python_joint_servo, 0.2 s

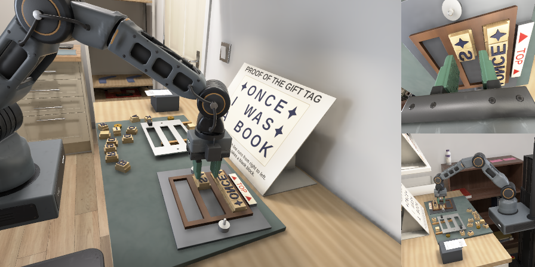R joints 24 35 85 0 60 -106, 534 -212 70, 0 0 -100, 99 -15 0, 34. Torso joints 458. Base. Camera 303 -653 421, 38 81 -45, 92 -39 8
arm.servo_j([0.421, 0.619, 1.480, 0.001, 1.042, -1.843])
arm.gripper.move(0.034)
torso.move(0.458)
base.move(0.000, 0.000, 0.000)

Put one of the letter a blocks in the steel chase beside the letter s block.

arm.servo_j([0.341, 0.625, 1.449, 0.000, 1.066, -1.528])
